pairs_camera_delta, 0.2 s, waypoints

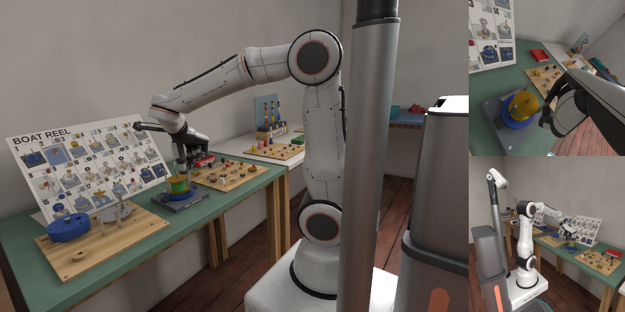R -165 57 930, 7 93 37, 22 -38 90, 0, tips 25 51 154, 26 79 156, 9 64 89, -15 61 79, -31 60 72. Base. Camera 426, -8 -95 -30

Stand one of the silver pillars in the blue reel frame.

position x=+3 y=+36 z=+12 rotation rx=-0.3 ry=+0.3 rz=-0.7 thumb thumb_x=+1 thumb_y=+4 thumb_z=-2 index index_x=+1 index_y=-4 index_z=-2 middle middle_x=+0 middle_y=-1 middle_z=+0 ring ring_x=+0 ring_y=+0 ring_z=-1 little little_x=+1 little_y=+0 little_z=+1 | base forward=+0 left=+0 turn_left=+0.0
